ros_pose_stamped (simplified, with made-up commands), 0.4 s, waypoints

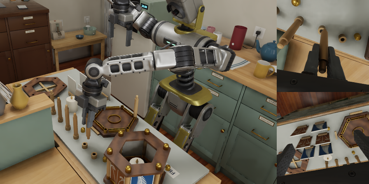R 311 -142 321, 0 0 -100, 0 100 0, 110. L 613 73 130, 18 3 -98, -17 99 0, 15. Base. Camera 1009 726 735, -60 -61 -52, -75 66 8
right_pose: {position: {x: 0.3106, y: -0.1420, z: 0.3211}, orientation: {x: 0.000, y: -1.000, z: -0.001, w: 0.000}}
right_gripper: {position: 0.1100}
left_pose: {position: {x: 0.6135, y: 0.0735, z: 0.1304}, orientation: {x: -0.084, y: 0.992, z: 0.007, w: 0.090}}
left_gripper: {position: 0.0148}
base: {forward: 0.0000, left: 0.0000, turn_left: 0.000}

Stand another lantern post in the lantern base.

right_pose: {position: {x: 0.3104, y: -0.1416, z: 0.3211}, orientation: {x: 0.000, y: -1.000, z: 0.000, w: 0.000}}
left_pose: {position: {x: 0.4805, y: 0.1013, z: 0.1503}, orientation: {x: -0.085, y: 0.993, z: 0.006, w: 0.088}}
left_gripper: {position: 0.0067}
base: {forward: -0.0001, left: 0.0000, turn_left: 0.000}
